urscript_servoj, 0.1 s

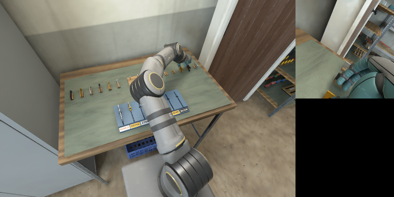R joints 164 -62 117 74 28 37 64, 596 -281 60, 29 -6 -95, 1 -100 7, 20, tips 13 23 105, 20 55 105, 6 56 106. Torso joints 508. Base. Camera 11 134 623, 58 -20 -79, -32 -95 0
servoj([2.8571, -1.0838, 2.0374, 1.2944, 0.4819, 0.6450, 1.1250])
rq_move(192)
set_thumb([0.013, 0.023, 0.105])
set_index([0.020, 0.055, 0.105])
set_middle([0.006, 0.056, 0.106])
set_torso([0.508])
set_base([0.000, 0.000, 0.0000])

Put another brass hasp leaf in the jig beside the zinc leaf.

servoj([2.8596, -1.0922, 2.0426, 1.2975, 0.4857, 0.6348, 1.1266])
rq_move(211)
set_thumb([0.013, 0.029, 0.105])
set_index([0.020, 0.051, 0.106])
set_middle([0.006, 0.050, 0.106])
set_base([0.000, 0.000, 0.0001])
